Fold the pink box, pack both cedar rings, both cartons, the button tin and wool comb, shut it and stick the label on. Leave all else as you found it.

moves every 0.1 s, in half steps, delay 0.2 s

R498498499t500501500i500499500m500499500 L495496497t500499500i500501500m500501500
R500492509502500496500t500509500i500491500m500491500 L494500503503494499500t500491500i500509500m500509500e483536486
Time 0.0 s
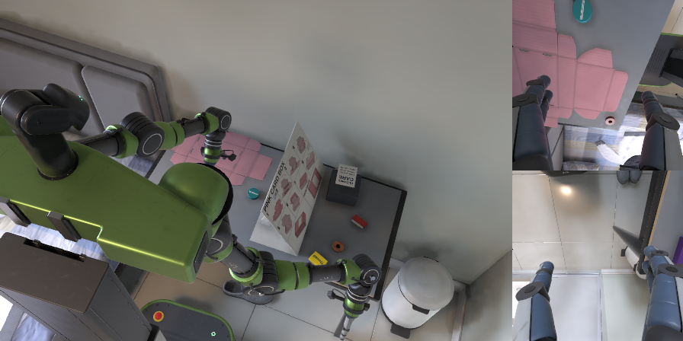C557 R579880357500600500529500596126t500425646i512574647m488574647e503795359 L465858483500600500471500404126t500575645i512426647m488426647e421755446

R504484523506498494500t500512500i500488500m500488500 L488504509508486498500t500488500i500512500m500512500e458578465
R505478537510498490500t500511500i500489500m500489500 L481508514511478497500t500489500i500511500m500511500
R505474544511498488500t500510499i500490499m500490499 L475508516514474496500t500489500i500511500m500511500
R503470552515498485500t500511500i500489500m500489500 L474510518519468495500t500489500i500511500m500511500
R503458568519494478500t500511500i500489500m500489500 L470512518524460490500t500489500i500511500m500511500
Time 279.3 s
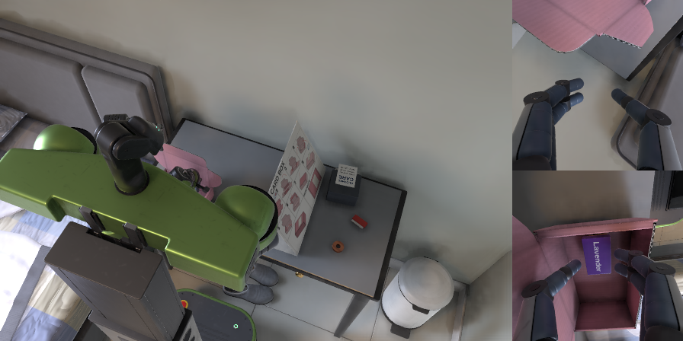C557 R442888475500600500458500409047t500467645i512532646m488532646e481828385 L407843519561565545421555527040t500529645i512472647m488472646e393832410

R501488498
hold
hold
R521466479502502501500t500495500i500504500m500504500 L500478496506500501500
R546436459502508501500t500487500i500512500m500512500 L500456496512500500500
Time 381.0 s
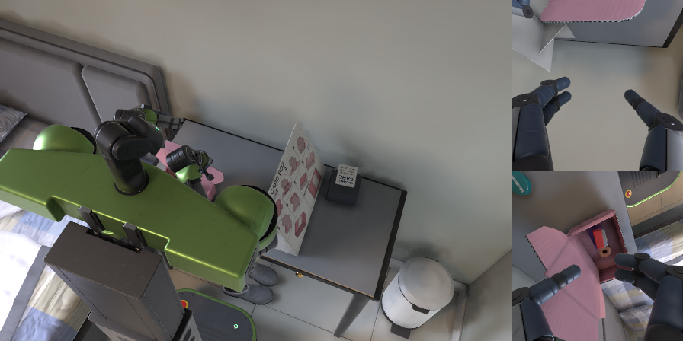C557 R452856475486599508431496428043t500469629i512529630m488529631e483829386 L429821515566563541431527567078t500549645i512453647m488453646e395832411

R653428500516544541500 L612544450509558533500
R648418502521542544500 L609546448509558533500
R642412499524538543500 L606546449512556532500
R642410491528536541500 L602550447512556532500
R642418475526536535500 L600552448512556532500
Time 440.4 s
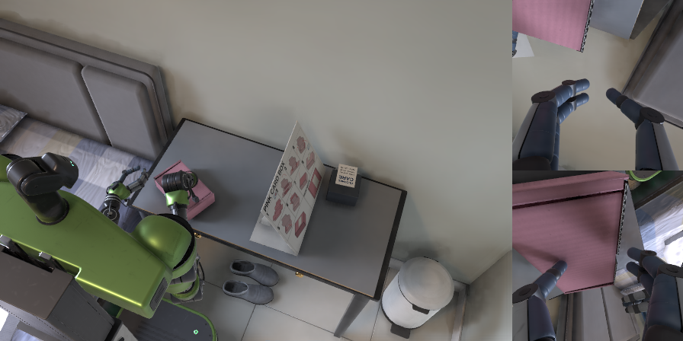C557 R430884477467592521426488434086t500446646i512549647m488549647e448851371 L390878497562496578424522561025t500522645i512479647m488479646e336847368

R560390499514518512500t500512500i500488500m500488500 L447392542506470460500
R592386491522526514500t500512500i500488500m500488500 L447386535504470456500
R612392484528530515500t500512500i500488500m500489500 L447388526499470452500
R622398478532534516500t500511500i500494500m500495500 L449392522497472448500
R624402470535536515500t500505500i500495500m500496500 L449398522493474446500
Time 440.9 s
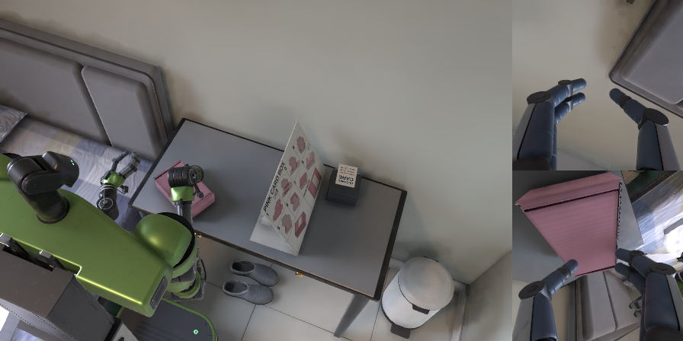C557 R435872477464590526423486438053t500463646i512533647m488532647e450851372 L382863505548483586421533551034t500526645i512475647m488475646e338848369

R623402463537536511500t500501500i500498500m500499500 L447404526490476444500
R620402457538536510500t500504499i500494499m500494499 L444408531490480444500
R620404452536536509500t500502500i500498500m500499500 L442410539490482444500
R619404449536536509500t500506499i500496499m500496499 L435410547490484444500
R622408449535538508500t500501500i500501500m500501500 L433408552491486445500
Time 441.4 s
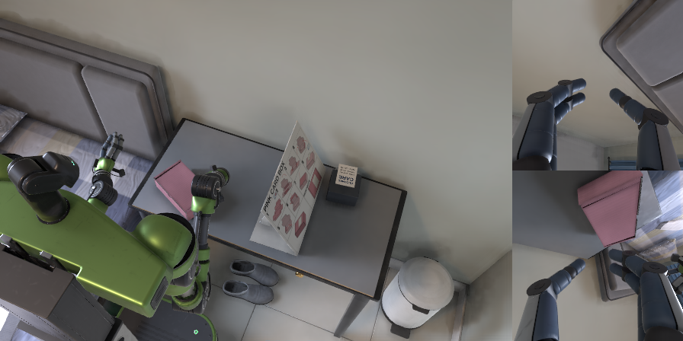C557 R462850473465575556410490457032t500474646i512523647m488523647e452852362 L369840511520473594432565533034t500526645i512475647m488475646e339849372

R624412450534538505500t500499500 L427406553495488447500
R627420451532538504500 L428402552499492452500
R632428456532538504500 L427398549501496457500
R639440460528538504500i500501500 L431392542503502461500
R645452466525538505500 L439386532507508463500
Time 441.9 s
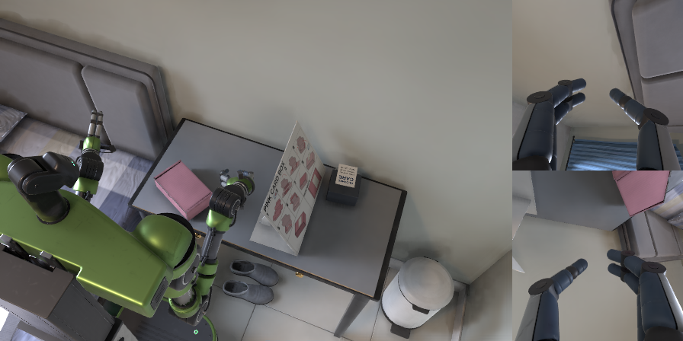C557 R487831464479557579402493479029t500476645i512522646m488522646e451853356 L355822521501474596458588524034t500526645i512475647m488475646e346852384

R650460469520536504500 L454378521509516466500
R639470472518532505500 L470384509511520472500
R597480481 L486416501
R552490488
R517496494502506501500 L497482496
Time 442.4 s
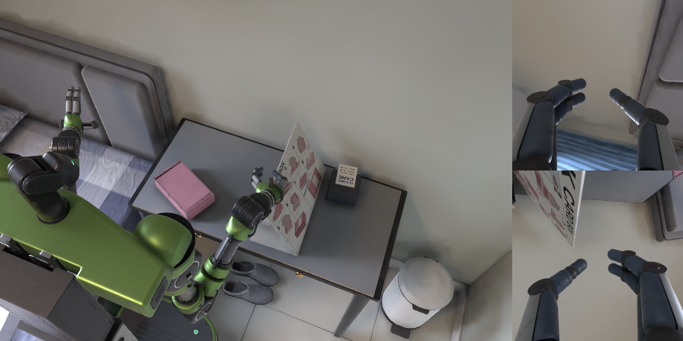C557 R513822458496543590400492500030t500476645i512523646m488522646e455852359 L344802528499471596481594529034t500526645i512475647m488475646e348852401

hold
hold
hold
hold
hold
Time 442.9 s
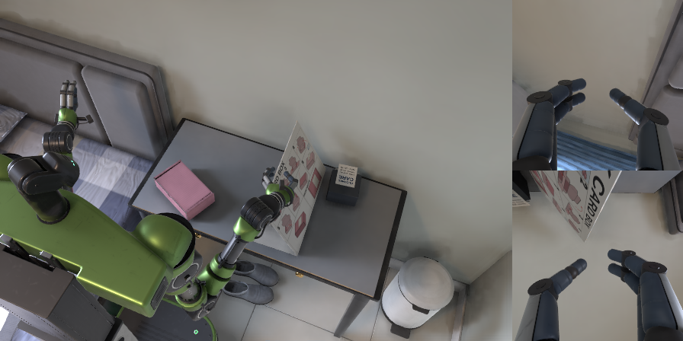C557 R523820456503540592401490507030t500476645i512523646m488522646e457852361 L343794528502468595488594532034t500526645i512475647m488475646e348852405

R500500500
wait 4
B500497500
B501491500
B503482500
B505473499
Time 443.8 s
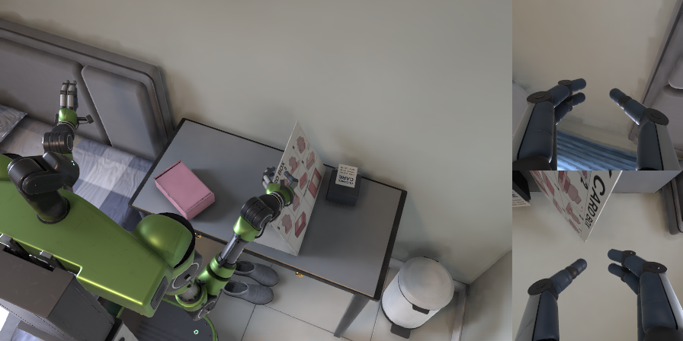C557 R523820456503540592401490507030t500476645i512523646m488522646e457852361 L344794528502468595488594532034t500526645i512475647m488475646e348852405

B506465499
B506458499
B507451499
B508444499
B509439499
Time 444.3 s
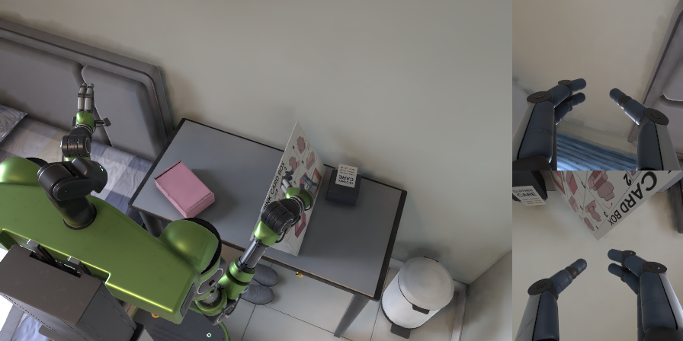C557 R541820452503540592401490508030t500476645i512523646m488522646e472852357 L361794524503468595488594532034t500526645i512475647m488475646e363852401

B510435499
B511432499
B511430499
B511428499
B511428499
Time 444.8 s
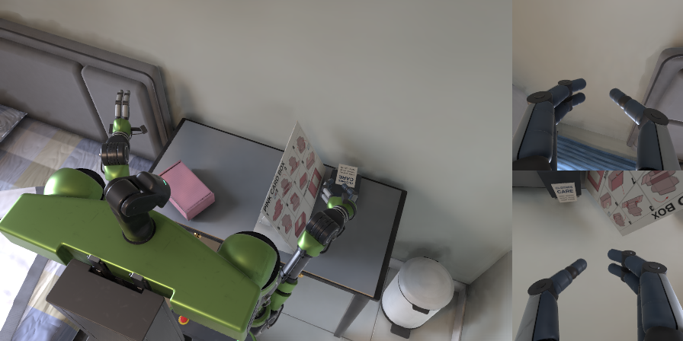C557 R574820444503540592401490508030t500476645i512523646m488522646e504852349 L395794516503468595488594532034t500526645i512475647m488475646e395852394

B511429499
B510432498
B510435499
B509439499
B508444499
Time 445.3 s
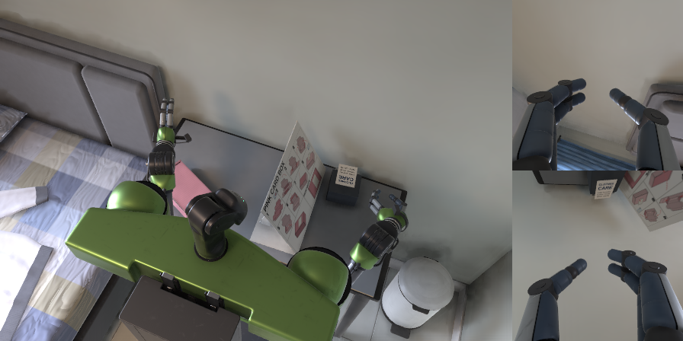C557 R611820434504540592401490509030t500476645i512523646m488522646e541852340 L433794507503468595488594532034t500526645i512475647m488475646e432852385

B507450499
B507457499
B506465499
B504473500
B503481500
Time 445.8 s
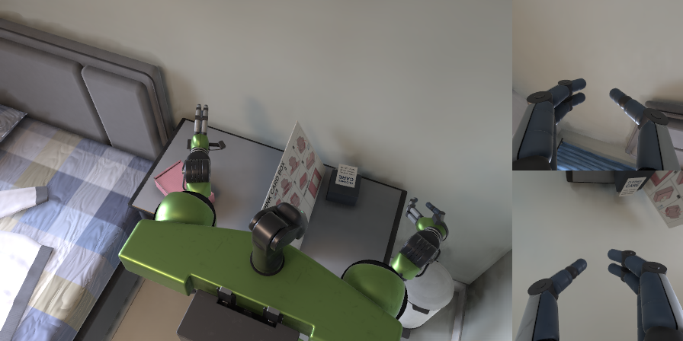C557 R636820427504540592401490509030t500476645i512523646m488522646e568852333 L458794501504468595488594532034t500526645i512475647m488475646e460852378

B502490500
L494500499
hold
hold
hold
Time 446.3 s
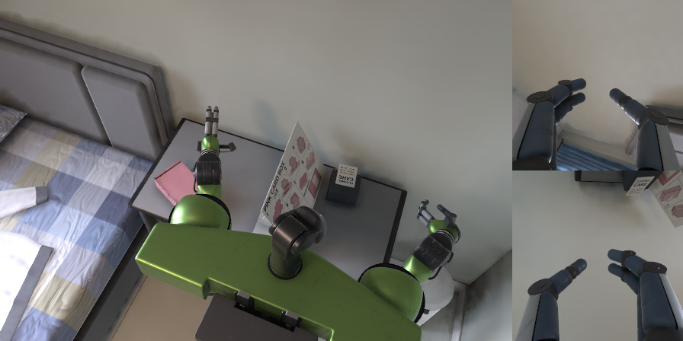C557 R644820425504540592401490509030t500476645i512523646m488522646e577852331 L466794499504468595488594532034t500526645i512475647m488475646e469852376

hold
hold
hold
hold
hold
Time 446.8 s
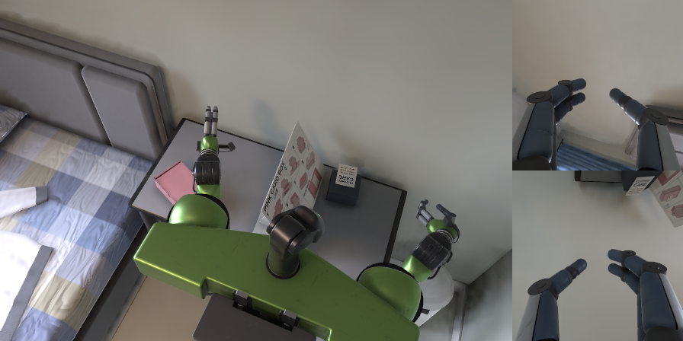C557 R644820425504540592401490509030t500476645i512523646m488522646e577852331 L466794499504468595488594532034t500526645i512475647m488475646e469852376

R499500497 L499500497
R499508497e500508500 L499508497e500508500
R499518497e500520500 L499518497e500520500
R499530497e502532501 L499530497e499532502
R498542499e502544501 L498542499e501544503
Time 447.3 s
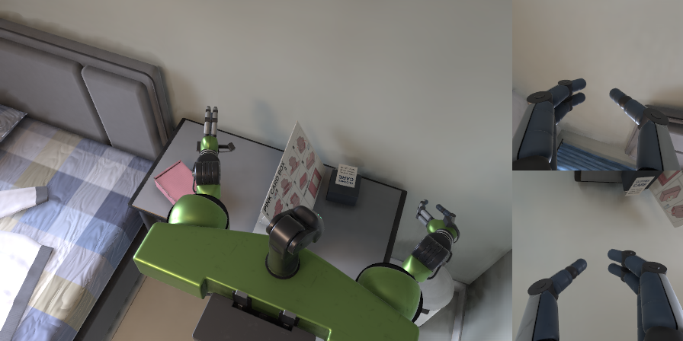C557 R644821425504540592401490509030t500476645i512523646m488522646e577852331 L466795499504468595488594532034t500526645i512475647m488475646e469852376

R500552500e500552500 L498552499e500552500
R500564500e496556495 L498564499e501556494
R499564497e496556495 L499564497e499556493
R499564497e496556495 L499564497e499556493
R499558497e496556498 L499560497e499556497
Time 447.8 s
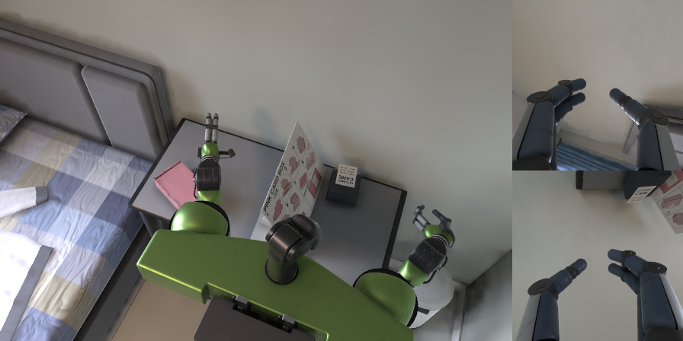C557 R644831425504540592401490509030t500476645i512523646m488522646e577861330 L466805500504468595488594532034t500526645i512475647m488475646e469861376

R499554497e500556500 L499554497e500556500
R499554497e502556501 L501554498e499556502
R499554497e500556500 L501554498e499556502
R499554497e502556501 L499554497e499556502
R498556499e500556500 L499556497e500556500
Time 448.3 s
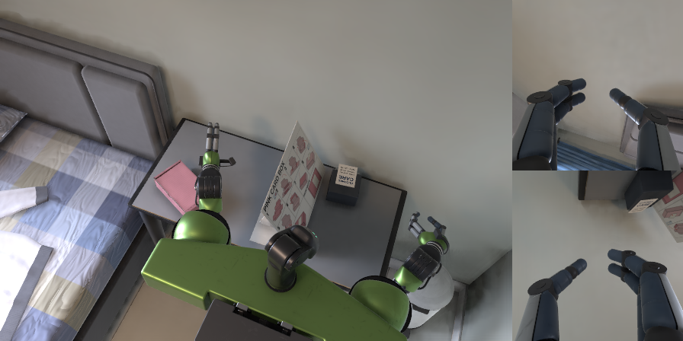C557 R644841425504540592401490509030t500476645i512523646m488522646e576872330 L466815499504468595488594532034t500526645i512475647m488475646e469872375

R498554499e502556501 L499554497e499556502
R498556499e500556500 L499556497e500556500
R499554497e502556501 L498554499e501556503
R499554497e502556501 L498554499e499556502
R499552497e504556502 L498552499e500556504
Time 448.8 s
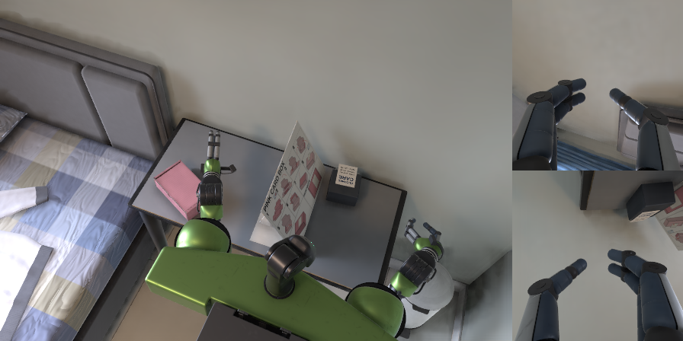C557 R644854425504540592401490509030t500476645i512523646m488522646e576883330 L466828499504468595488594532034t500526645i512475647m488475646e469883375

R501552498e504556502 L499554497e501556503
R500556500e500556500 L499556497e500556500
R500556500e500556500 L499556497e500556500
R498556499e500556500 L499556497e500556500
R499554497e500556500 L499554497e499556502
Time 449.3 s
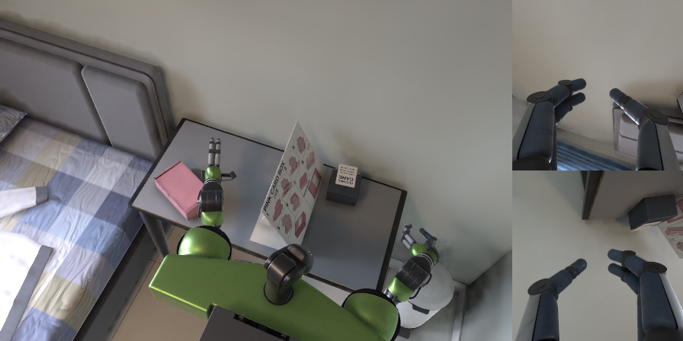C557 R644865425504540592401490509030t500476645i512523646m488522646e576895330 L466839499504468595488594532034t500526645i512475647m488475646e469895375

R499554497e500556500 L499554497e499556502
R499554497e502556501 L500552500e501556503
R499552497e504556502 L500552500e500556504
R499546497e506556506 L500546500e500556509
R498536499e510550508 L499536497e499550511
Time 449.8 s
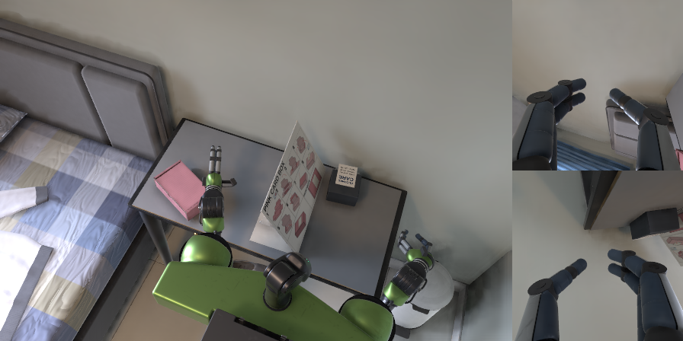C557 R644876425504540592401490509030t500476645i512523646m488522646e576906330 L466850499504468595488594532034t500526645i512475647m488475646e469906375

R500524500e508534507 L499524497e500536509
hold
hold
hold
hold
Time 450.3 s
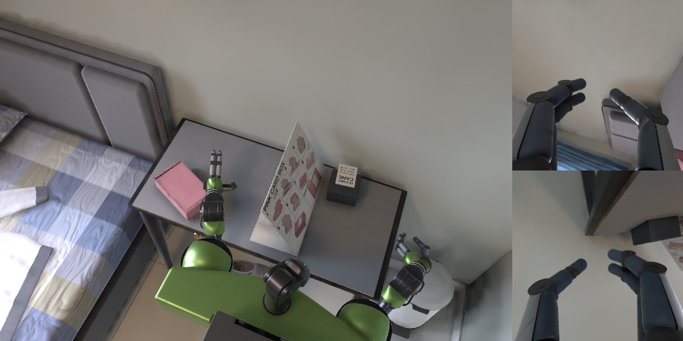C557 R644882425504540592401490509030t500476645i512523646m488522646e577915331 L466856499504468595488594532034t500526645i512475647m488475646e469915376

R499494497e498494499 L498494499e500494500
R499478497e500480500 L498478499e500480500
R499460497e502462501 L499458497e501462503
R499442497e504450505 L499442497e499450506
R499434497e506444506 L499434497e500444509
R498436499e504444505 L501436498e501444507
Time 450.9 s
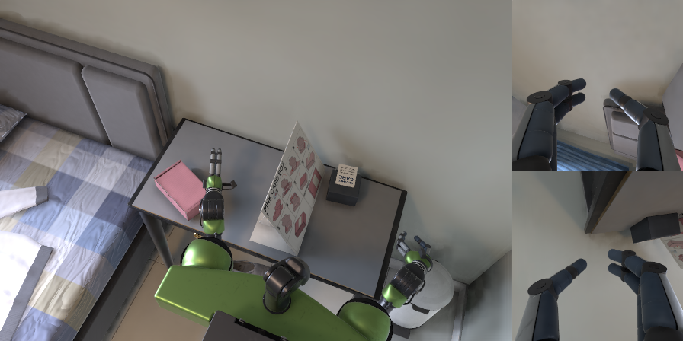C557 R644878425504540592401490509030t500476645i512523646m488522646e577912331 L466852499504468595488594532034t500526645i512475647m488475646e469912377

R498446499e498444499 L501446498e501444498
R498464499e492452493 L499464497e501452489
hold
hold
hold
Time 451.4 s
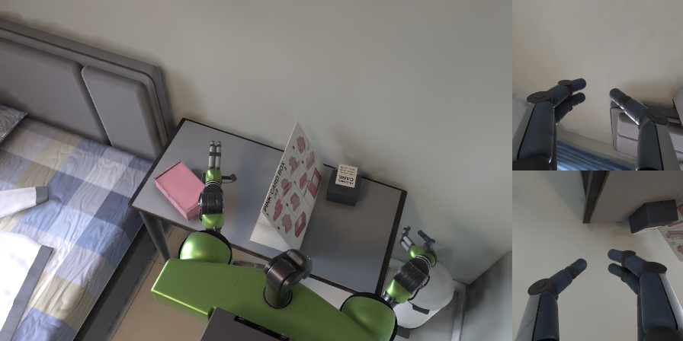C557 R644868425504540592401490509030t500476645i512523646m488522646e578901331 L466842499504468595488594532034t500526645i512475647m488475646e469901377

L500498500
hold
hold
R508498532494490519500
R513498567489480537500t500504499i500497499m500497499
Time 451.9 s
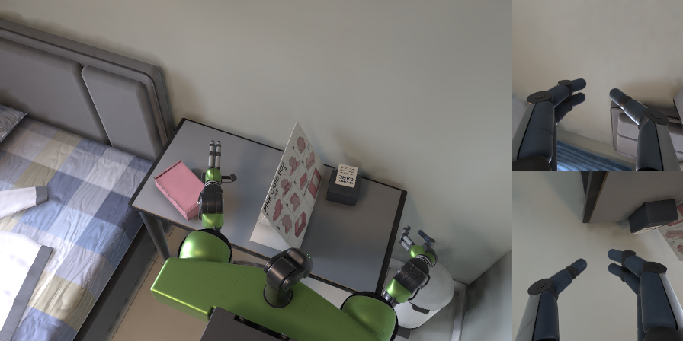C557 R644868425504540592401490509030t500476645i512523646m488522646e577900331 L466842499504468595488594532034t500526645i512475647m488475646e469900376

R515498597484470553500t500501500i500499500m500499500
R506498609482468558500t500502500i500498500m500498500
R492496614481466560500t500499501i500501501m500501501
R477496620481466560500
R459496628481466560500
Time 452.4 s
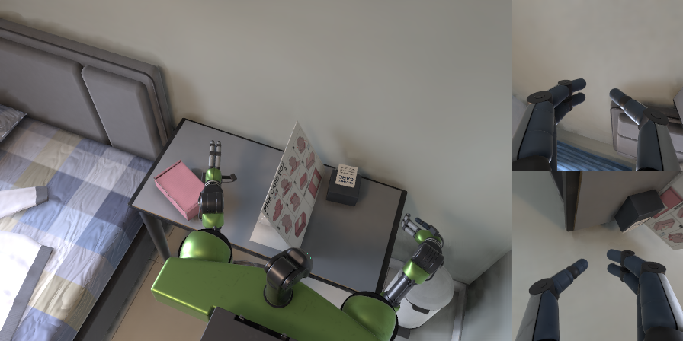C557 R645868440479545587407463496026t500478645i512521646m488521646e592895345 L466842500504468595488594532034t500526645i512475647m488475646e469900376

R447498633480468557500
R434498637480468557500
R426500638481470556500
R420500636483470555500
R415502633483472552500
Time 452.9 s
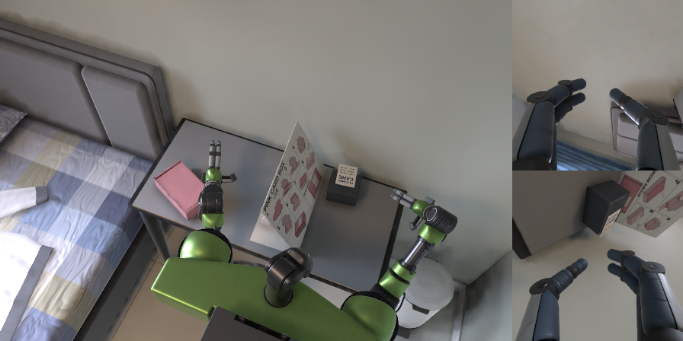C557 R637868464445541573429431485028t500477646i512522647m488522647e608882367 L466842499504468595488594532034t500526645i512475647m488475646e469900376

R413502633484474550500
R415502625486476547500
R435502592490482535500
hold
R485500519
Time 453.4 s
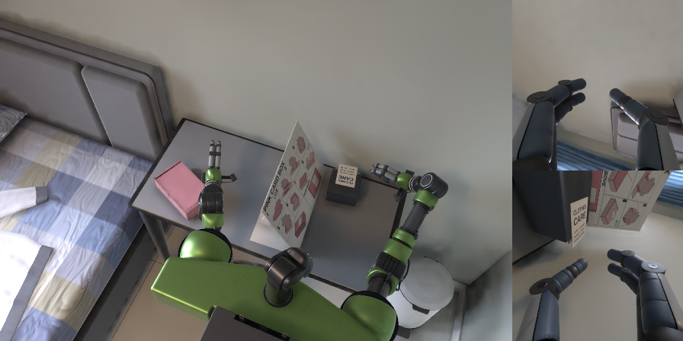C557 R618868493418521554466407484028t500477646i512522647m488522647e612863387 L466842499504468595488594532034t500526645i512475647m488475646e469900376

hold
hold
hold
R497526505502500501500t500502499i500498499m500498499
R496552511503500504500t500507498i500494499m500495499
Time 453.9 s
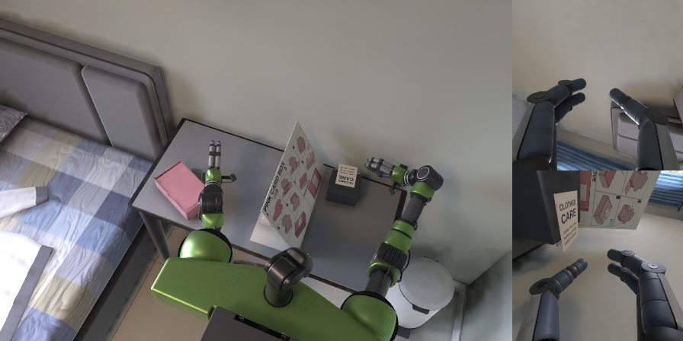C557 R615868497416517551472405485028t500477646i512522647m488522647e613856393 L466841499504468595488594532034t500526645i512475647m488475646e469900376

R493576517503500506500t500503499i500497499m500498499
R491580520503502506500t500507498i500494499m500495499
R482572520t500500501i500499500m500499500
R473558519503502504500t500504499i500496499m500496499
R463536518t500497502i500503501m500502501
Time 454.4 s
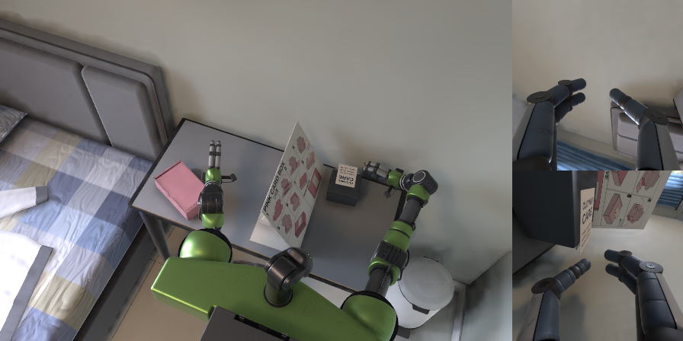C557 R614878500415514551474405483019t500482644i512518646m488518646e613855394 L466842499504468595488594532034t500526645i512475647m488475646e469900376

R457520515t500497501
R457508513i500503501
R460502510
R471498507
hold
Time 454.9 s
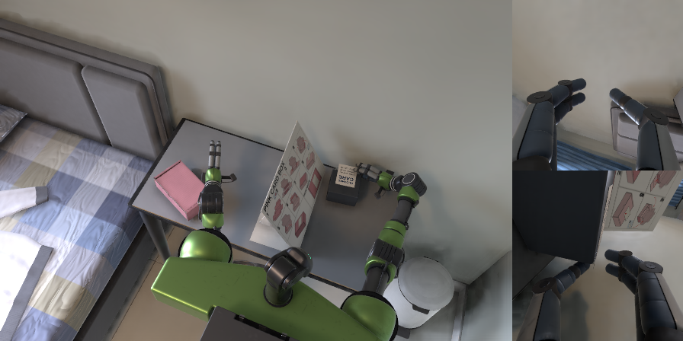C557 R608886504415512552476405483021t500480645i512519646m488519646e610854396 L466842499504468595488594532034t500526645i512475647m488475646e469900376

hold
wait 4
R499496497
hold
hold
hold
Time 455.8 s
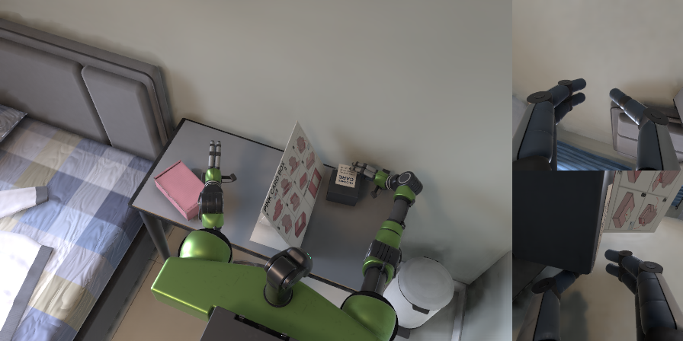C557 R604886505415512552476405483022t500480645i512519646m488519646e608856396 L466842499504468595488594532034t500526645i512475647m488475646e469900376

Rt500504500i500496500m500496500
R499500497t500505500i500495500m500495500
Rt500505500i500495500
Rt500505500i500495500m500495500
Rt500505500i500495500m500495500
Rt500505500i500495500m500495500
Rt500505500i500495500m500495500
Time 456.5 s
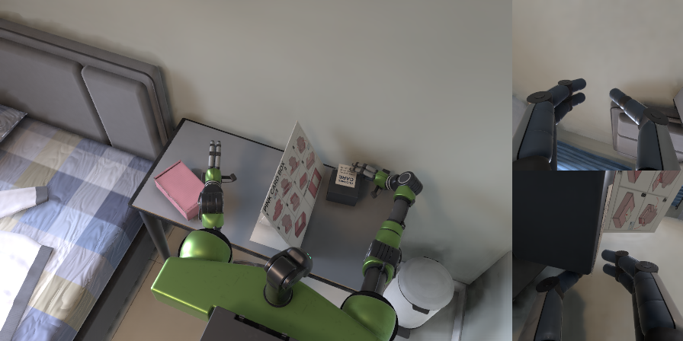C557 R604886505415512552476405483011t500485645i512514647m488514647e608856396 L466842499504468595488594532034t500526645i512475647m488475646e469900376

Rt500505500i500495500m500495500
Rt500505500i500495500m500495500
R499496497t500504498i500496498m500497499
R497490496t500513492i500488494m500490495
R497482496t500522485i500481489m500483490
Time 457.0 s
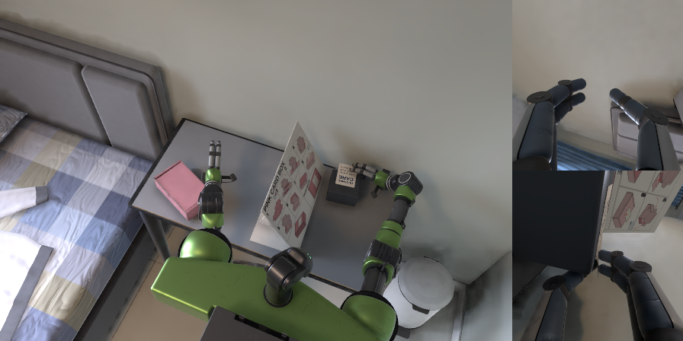C557 R604886505415512552476405483000t500492646i512509647m488507647e608856396 L466842499504468595488594532034t500526645i512475647m488475646e469900376

R500476496t500524484i500480489m500481489
R500474496t500524486
R502480496t500522487i500482491
hold
hold
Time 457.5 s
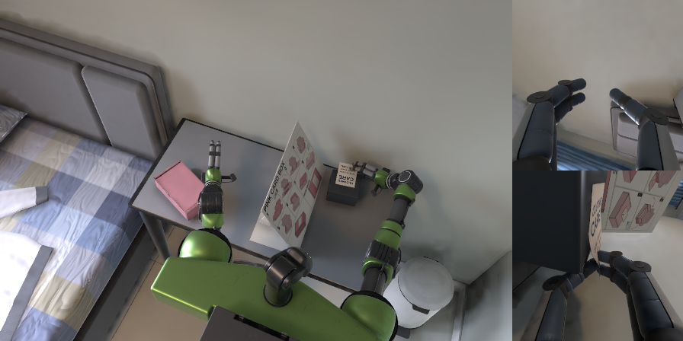C557 R604883505415512552476405483000t500494643i512506646m488506645e607857395 L466842499504468595488594532034t500526645i512475647m488475646e469900376

hold
hold
R499476497
R499458497
R498442492
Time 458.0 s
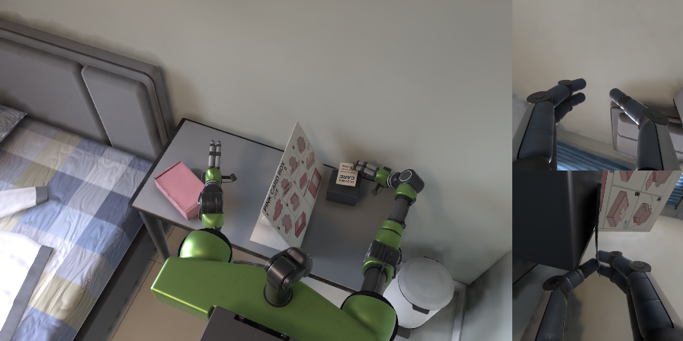C557 R604882505415512552476405483000t500494643i512506646m488505645e607856395 L466842499504468595488594532034t500526645i512475647m488475646e469900376

R494438485
R490440476
R487442470
R485444464
R485448464
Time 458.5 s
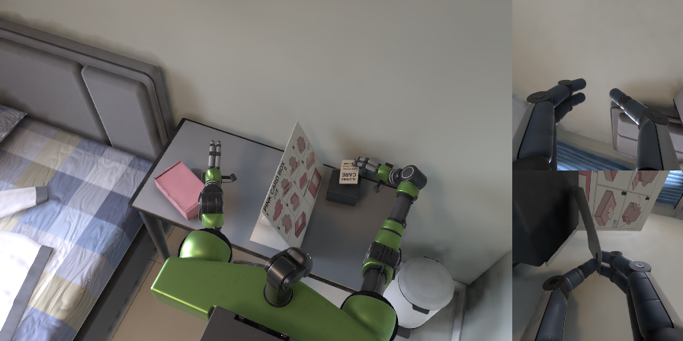C557 R604872503416512552475405483000t500494643i512506646m488505645e607858394 L466842499504468595488594532034t500526645i512475647m488475646e469900376

R489462474
hold
hold
hold
hold
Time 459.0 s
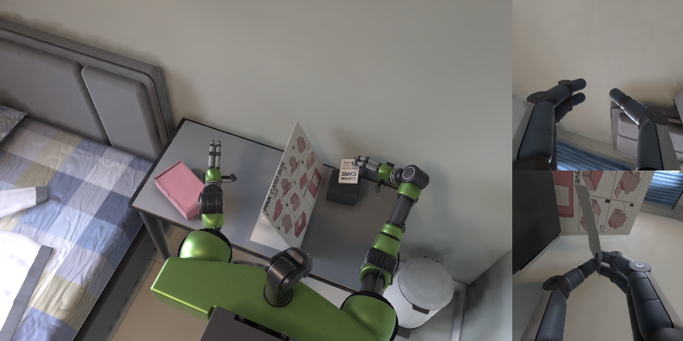C557 R601863498416512552475405483000t500494643i512506646m488505645e606863391 L466842499504468595488594532034t500526645i512475647m488475646e469900376

R499496497
R499492497 L499492497
R499484497e501482503 L499484497e501486503
R499472497e501470503 L499472497e499472502
R499458497e501454503 L499458497e500456500
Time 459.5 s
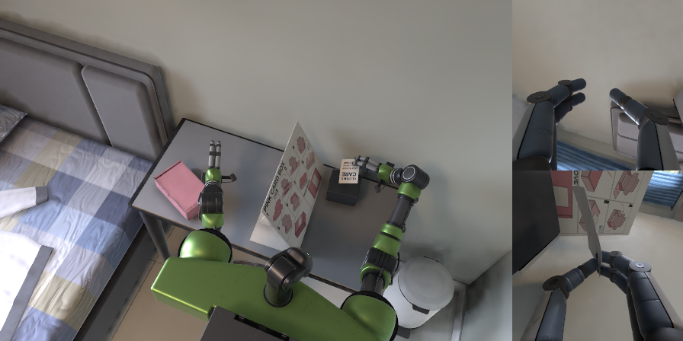C557 R601863498415512552476405483000t500494643i512506646m488505645e606863391 L466842499504468595488594532034t500526645i512475647m488475646e469900376

R499446497e501446503 L499448497e499448502
R499436497e501440503 L499436497e500444509
R499430497e502438505 L499432497e500442512
R499434497t500521488m500481490e503438504 L501434498e500444509
R498438499e501440503 L500438500e500444504
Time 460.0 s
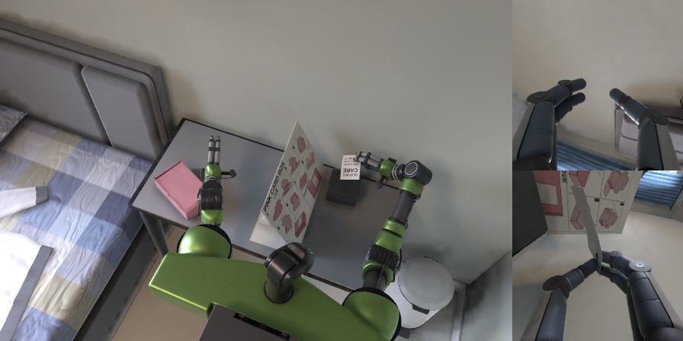C557 R601856498415512552476405483000t500494643i512506646m488505645e606855392 L466835499504468595488594532034t500526645i512475647m488475646e469892376

R498442499e501440503 L499442497e501442503
R499442497e501440503 L499442497e501444503
R499444497e501440503 L499444497e500444500
R499442497e501440503 L499442497e501444503
R501444498e501440503 L499444497e500444500
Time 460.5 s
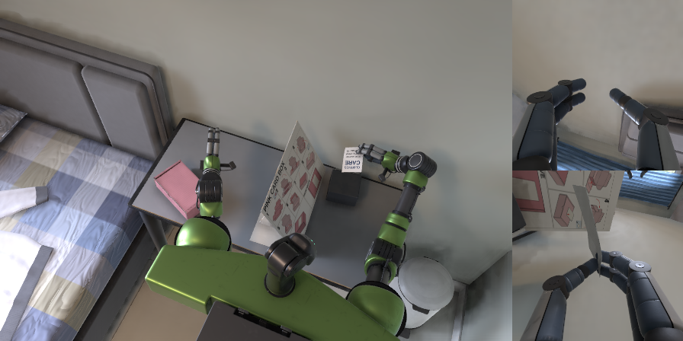C557 R601843498415512552476405483000t500494643i512506646m488505645e606843392 L466821499504468595488594532034t500526645i512475647m488475646e469881377

R501442498e501440503 L499442497e501444503
R499444497e501440503 L499444497e500444500
R499442497e501440503 L499442497e501442503
R499442497e501440503 L499442497e501442503
R499440497e501440503 L499442497e501444503
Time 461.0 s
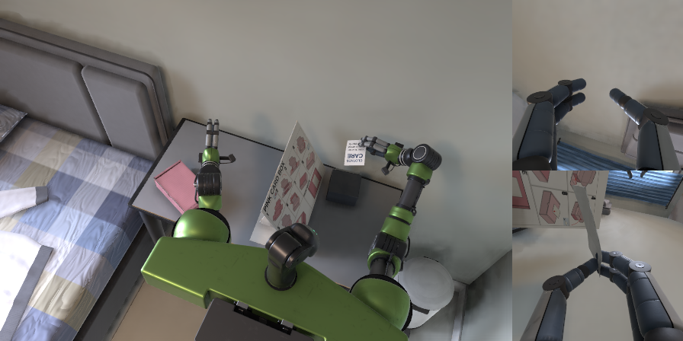C557 R601831498415512552476405483000t500494643i512506646m488505645e606832392 L466810499504468595488594532034t500526645i512475647m488475646e469869377

R499442497e501440503 L499444497e501444503
R499442497e501440503 L500442500e500444504
R499442497m500480489e501440503 L500442500e501444503
R499442497e501440503 L499442497e501442503
R499442497e501440503 L499442497e499444502
